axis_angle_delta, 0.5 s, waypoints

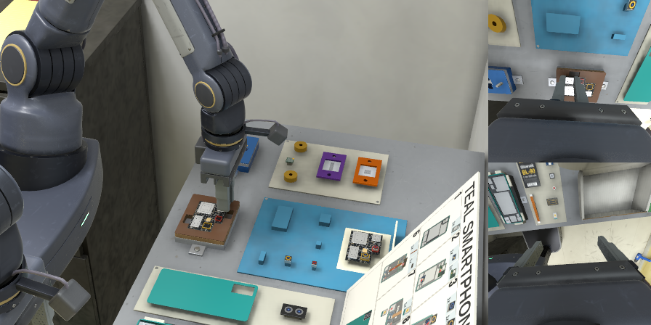R 347 -394 229, 0 0 -100, 0 -100 0, 110. L 400 142 42, 0 0 -100, 2 -100 0, 16. Base. Camera 711 -809 879, -22 76 -60, 96 28 0

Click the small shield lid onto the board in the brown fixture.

right position: 0.0 0.0 0.0; rotation: -0.33 -0.94 0.01 0.1
left position: -0.7 0.2 -0.4; rotation: 0.22 0.61 0.76 0.4; gripper: 0.9
base: 0.0 0.0 0.0
